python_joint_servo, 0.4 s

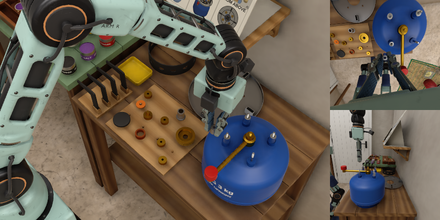R joints 10 27 -10 105 6 49 -35, 484 -143 266, 0 1 -100, 21 -98 -1, 14. Torso joints 390. Camera -5 -518 1214, 38 43 -82, 73 -68 -2
arm.servo_j([0.168, 0.470, -0.176, 1.829, 0.111, 0.856, -0.608])
arm.gripper.move(0.014)
torso.move(0.390)

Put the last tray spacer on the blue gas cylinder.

arm.servo_j([0.311, 0.573, -0.187, 1.609, 0.122, 0.973, -0.747])
arm.gripper.move(0.000)
